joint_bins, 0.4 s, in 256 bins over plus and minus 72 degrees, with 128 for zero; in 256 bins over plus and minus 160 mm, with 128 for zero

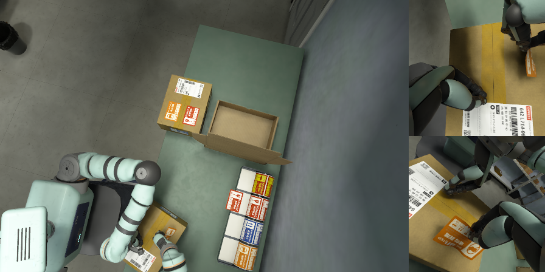R joints 123 37 -108 83 -46 85 55, 436 -2 185, 6 -2 -100, -83 56 -6, 0, tips 11 36 103, 17 42 106, 3 46 106. L joints 111 32 -79 121 -114 100 11, 338 -45 157, 29 -54 -79, 21 -76 61, 0, tips 12 -35 104, 18 -42 105, 3 -41 105. Torso joints 233. Base. Camera 575 232 1270, -4 20 -98, 99 16 -1

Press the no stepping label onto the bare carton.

118 126 131 126 134 131 124 0 128 128 128 128 128 128 128 128 128 127 128 127 128 127 127 128 0 128 128 128 128 128 128 128 128 128 128 128 128 128
